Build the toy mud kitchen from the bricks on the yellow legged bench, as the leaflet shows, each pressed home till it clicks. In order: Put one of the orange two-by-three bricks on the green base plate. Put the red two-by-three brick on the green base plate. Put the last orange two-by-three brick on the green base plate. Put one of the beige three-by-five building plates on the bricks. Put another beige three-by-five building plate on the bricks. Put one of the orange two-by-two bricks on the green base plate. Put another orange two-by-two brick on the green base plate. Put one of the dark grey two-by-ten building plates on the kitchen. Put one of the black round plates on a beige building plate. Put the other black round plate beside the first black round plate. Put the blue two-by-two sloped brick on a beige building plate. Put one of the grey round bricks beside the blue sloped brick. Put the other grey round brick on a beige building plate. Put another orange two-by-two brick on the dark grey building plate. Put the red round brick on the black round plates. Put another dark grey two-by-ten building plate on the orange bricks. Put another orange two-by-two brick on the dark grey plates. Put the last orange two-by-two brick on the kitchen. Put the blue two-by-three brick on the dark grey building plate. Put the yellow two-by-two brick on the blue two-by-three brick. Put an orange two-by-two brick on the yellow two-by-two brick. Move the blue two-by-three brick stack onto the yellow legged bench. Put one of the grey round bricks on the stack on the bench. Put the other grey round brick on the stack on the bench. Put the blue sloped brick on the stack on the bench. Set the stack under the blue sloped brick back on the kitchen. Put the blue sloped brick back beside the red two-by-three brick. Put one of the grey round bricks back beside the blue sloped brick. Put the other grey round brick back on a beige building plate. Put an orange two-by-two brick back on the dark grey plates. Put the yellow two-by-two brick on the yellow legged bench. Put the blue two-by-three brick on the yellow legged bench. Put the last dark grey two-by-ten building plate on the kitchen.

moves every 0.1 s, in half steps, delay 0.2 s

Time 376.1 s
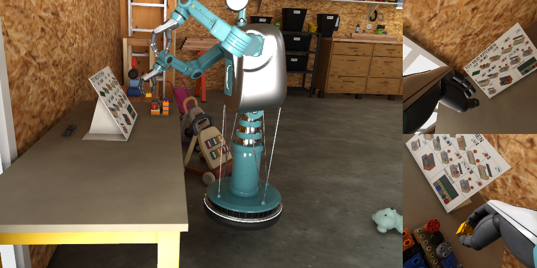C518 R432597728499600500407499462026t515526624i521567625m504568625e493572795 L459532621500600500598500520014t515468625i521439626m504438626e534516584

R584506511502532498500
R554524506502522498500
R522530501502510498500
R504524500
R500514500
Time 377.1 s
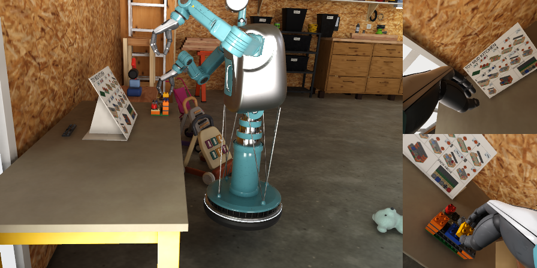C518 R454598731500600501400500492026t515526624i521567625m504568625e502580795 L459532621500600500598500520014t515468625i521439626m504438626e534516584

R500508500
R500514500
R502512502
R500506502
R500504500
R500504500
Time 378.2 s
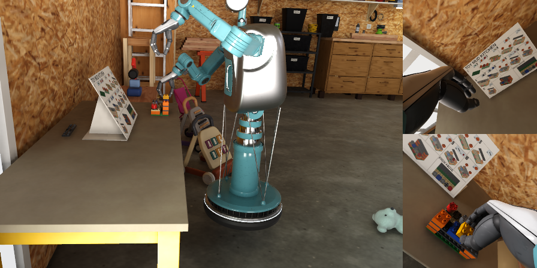C518 R454601731500600501400500492026t515526624i521567625m504568625e504581796 L460532621500600500598500520014t515468625i521439626m504438626e534516584

R500516500t502527491
R500520500t503528490
R500524500
R500522500
hold
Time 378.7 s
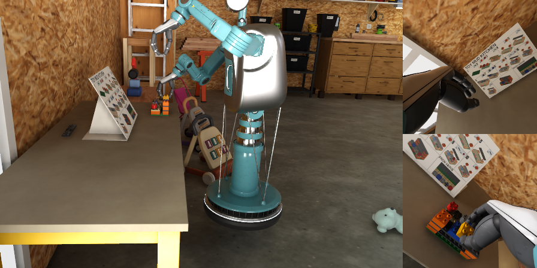C518 R454602731499600501400499493026t514526624i522566625m504567624e504581796 L460532621500600500598500520014t515468625i521439626m504438626e534516584

hold
R502510500t503522494i499486496m500494498e498496506
R502502500t501508499i500495499m500498500
R502502500t500499500i500501500m500501500
R502502500t500499500i500501500m500501500
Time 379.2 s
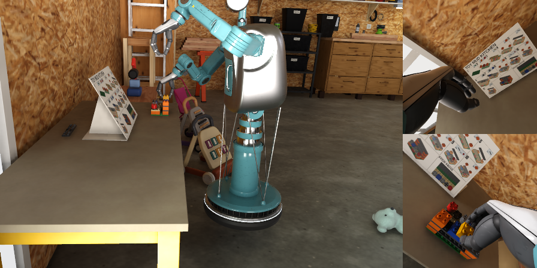C518 R454602731499600501400499493026t514526624i521566625m504567624e504581796 L460532621500600500598500520014t515468625i521439626m504438626e534516584

Rt500499500i500502500m500502500
Rt500498500i500502500m500502500
Rt500495500i500505500m500505500
R500498500t501496500i500505500
R498484500
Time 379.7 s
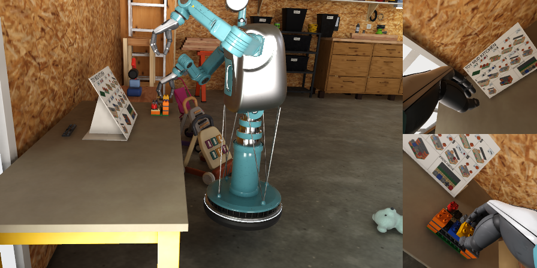C518 R454602731500600501400500492032t514523624i522570625m504570625e504581796 L459532621500600500598500520014t515468625i521439626m504438626e534516584

R500468500t501498500i500502500m500502500
R506448500t500493500i500507500m500507500
R514434498t500490500i500510500m500510500
R522430495
R528434493e456462493
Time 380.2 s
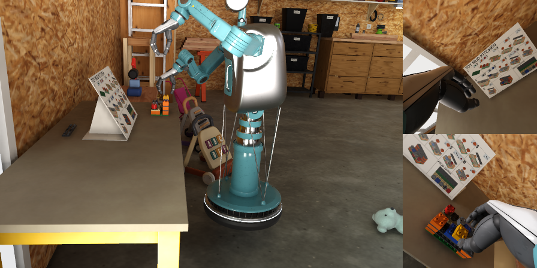C518 R455594731500600501400500492047t515516624i522578625m504578625e501579795 L459532621500600500598500520014t515468625i521439626m504438626e534516584

R532436493500498500500e421406528
R536438495e409364543
R536446499502502498500e427370530
R530458501e456406511
R518476499e476446505
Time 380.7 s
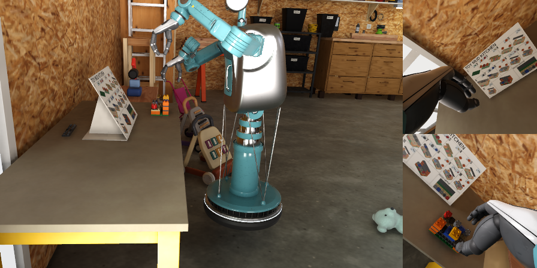C518 R463577729499600501400499491059t515510624i522584625m504584625e486562797 L459532621500600500598500520014t515468625i521439626m504438626e534516584

R506490500e490476502
hold
hold
hold
R500500500
R500498500t500504500i499498500m500498500 L500502502
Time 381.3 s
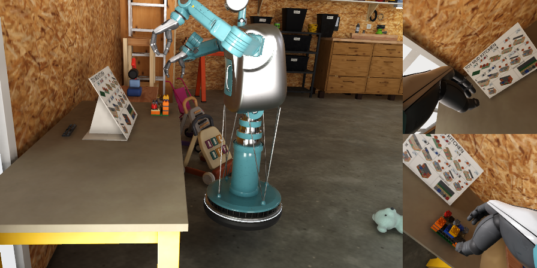C518 R466572729500600502400500492059t515510624i522584625m504584625e480548799 L459532621500600500598500520014t515468625i521439626m504438626e534516584

R492486494t500507500i499495500m500495500e492480498 L494508514
R480468489e484454496 L487516532t500502500i500499500m500499500
R465448483500494502500t500505500i500495500m500495500e478426501 L478528557500502500500t500507500i500493500m500493500
R455432477498486506500t500504500i500495500m500496500e480406507 L470538575500504500500t500512500i500488500m500488500
R445422478496468514500i500495500m500496500e495420524 L465542587t500514500i500486500m500486500
R439422480493448522500t500503500i500495500m500496500e511454542 L465544591500502500500
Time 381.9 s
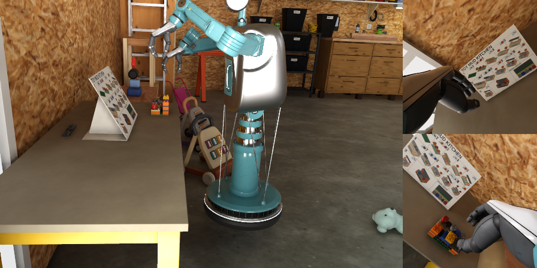C518 R461564727499600502401499489047t515517624i521578625m504578625e477539798 L456536630500600500598500519022t515471625i521435626m504434626e529516586

R432442486489438524500t500503500i500495500m500496500e524498557 L467544593500502500500
R426470494485436524500t500503500i500495500m500496500e532526563 L469546593500504500500
R450522510483438525500t500503500i500495500m500496500 L473548593
R489572522481438523500t500503500i500495500m500496500 L479550593500504502500
R521598529479436521500t500503500i500495500m500496500 L487550594
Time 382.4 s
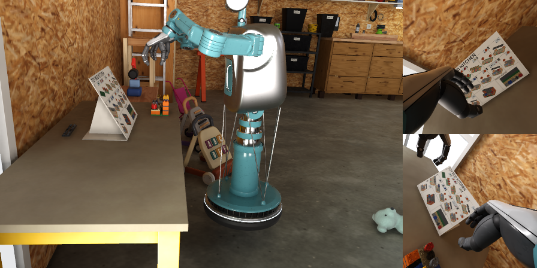C518 R444550722482598488419479446035t515521624i521571625m504572625e480530809 L447548654501600500599499516046t515483625i521423626m504423626e511519597

R533602529477436519500t500504500i500495500m500496500 L493550592
R533586523478448513500i500495500m500496500 L498544578502502500500e462516551
R525570517482462509500t500504500i500495500m500496500 L502536560e473510539
R520560513486470504500t500504500i500495500m500496500 L504530550500502500500
R518564513488476504500t500504500i500495500m500496500 L508534556500504500500
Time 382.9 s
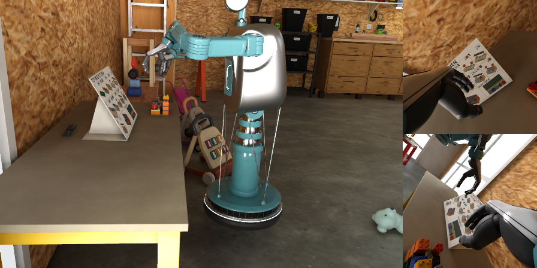C518 R449572727480590461460456419024t515526624i521563625m504566625e498542829 L445561677500600500599500514046t515483625i521423626m504423626e497525612

R520576513t500504500i500495500m500496500 L514544572
R520580511t500504500i500494500m500496500 L521552583
R512566506500498500500t500504500i500494500m500496500 L527558587500502502500
R504544502t500504500i500494499m500496500 L529560585500504502500
Rt500504500m500496500 L526566579500504500500e486532566
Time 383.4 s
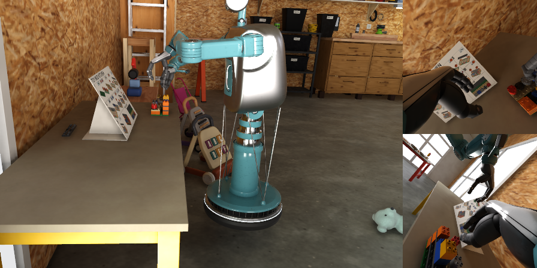C518 R454590730484586452472450418011t515532624i521555626m504560625e505548832 L448572695500600500599500512046t515483625i521423626m504423626e491530625

R500504500t500504500i500498500m500496500 L524570573e490534562
Rt500504500m500496500 L522576561502504500500e498540554
Rt500504500m500495500 L515576546e503542540
R500500500t500504500 L509562524
Rt500505500 L504542508
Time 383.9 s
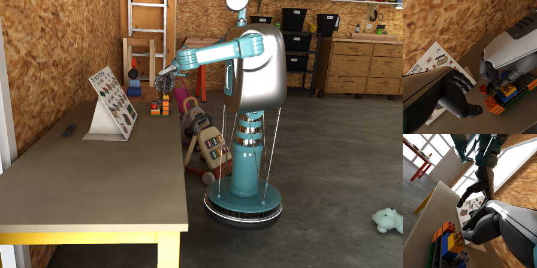C518 R454594730484586452473450418000t516537624i521551626m504554625e506552831 L455591714500600500600500509046t515484625i521423626m504423626e487540642

Rt500502499i500498499 L500520500
Rt501512495i499491496m501496498
Rt501510497i499493497m501497499 L500500500
Rt500503499i500497499m500499500
R500504502
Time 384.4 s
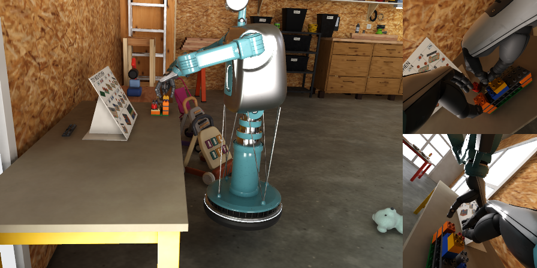C518 R454594730484586452473450418000t515541624i521550625m504549624e506551831 L455598716500600500600500509046t515484625i521423626m504423626e488545645

R504512506i500497499
R504518508i500497499
R502518506
R502514502
R500510500t501505498i500496498m500499499
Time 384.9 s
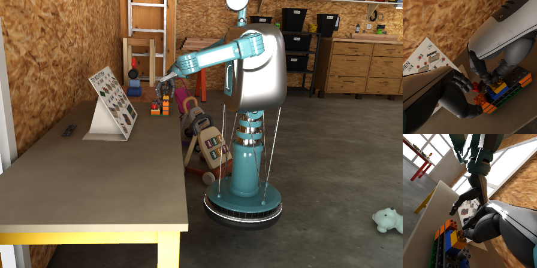C518 R454597732484586452473450418000t515541624i521551626m504549625e507552831 L456598716500600500600500509046t515484625i521423626m504423626e488545645

R500512500t502517493i499487494m501495497
R500514500t504527486i498479490m501491495
R500514500t504527485i496479489m501490495
Rt503520490i496481491m500493497
Rt503515494i498483493m500495498
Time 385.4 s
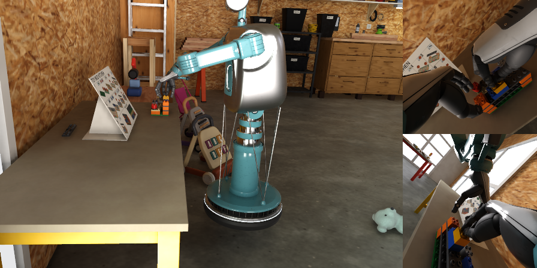C518 R454599732484586452473449418000t515546622i522550625m505548624e508554831 L456598716500600500600500509046t515484625i521423626m504423626e488545645

Rt502510496i498486495m499497499
Rt502506498i499489496m500499499
R500510500t502501500i500492497m500501500 L500504500
Ri499493498 L500514500
L498526500
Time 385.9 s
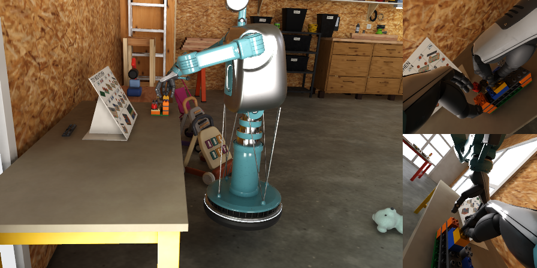C518 R454599731484586452473449418000t514545622i522550626m504548624e508554831 L456598716500600500600500509046t515484625i521423626m504423626e488545645

L498532500
L500532500
L500526500
L500518500
L498508500
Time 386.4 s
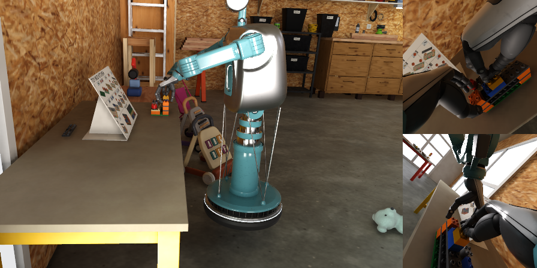C518 R454599732484586452473449418000t515545623i522551626m505549624e508554831 L456605716500600500600500509046t515484625i521423626m504423626e489548645

hold
hold
Lt500493500i500505500m500505500
Lt500488500i500511500m500511500
Lt500486500i500513500m500513500
Lt500497499i500504499m500503499
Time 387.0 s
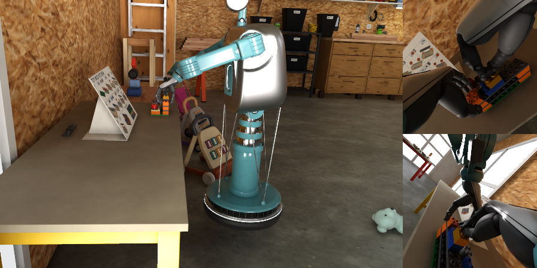C518 R454599732484586452473449418000t515545623i522551626m505549624e508554831 L456606716500600500600500509040t515480625i521425626m504425626e490550645

Lt501489497i499507498m500503498
Lt502478492i499514495m500506496
Lt503471489i499519494m500510496
Lt503472490
Lt503472490i499519494m500510497
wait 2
